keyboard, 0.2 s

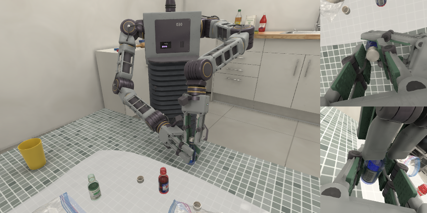R 95 412 512, 55 12 -82, -77 -31 -56, 30. L 102 361 536, -10 93 -36, -88 8 47, 23. Camera 488, -1 41 91, 100 3 0

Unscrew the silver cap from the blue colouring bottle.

R> x10 L> x11
